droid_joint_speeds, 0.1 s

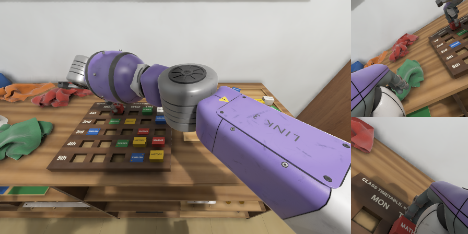R joints 121 -18 -95 40 57 -73 74, 654 158 862, 0 1 -100, 99 -17 0, 25, tips 15 24 124, 23 65 126, 6 64 126, -10 44 55. L joints 8 57 78 124 84 -108 2, 300 474 993, 0 0 -100, -100 0 0, 96, tips 15 12 123, 21 -106 124, 4 -106 125, -13 -107 122. Torso joints 325. Base. Head -10 44. Camera 194 -15 1209, 70 -13 -70, -18 -98 0

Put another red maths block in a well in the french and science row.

[-0.03, 0.01, -0.02, -0.01, 0.00, 0.06, -0.20, 0.89, 0.000, 0.000, 0.000, 0.000, 0.000, 0.000, 0.000, 0.000, 0.000, 0.000, 0.000, 0.000, 0.00, 0.00, 0.00, 0.00, 0.00, 0.00, 0.00, 0.00, 0.000, 0.000, 0.000, 0.000, 0.000, 0.000, 0.000, 0.000, 0.000, 0.000, 0.000, 0.000, 0.000, 0.000, 0.000, 0.00, 0.00, 0.00]
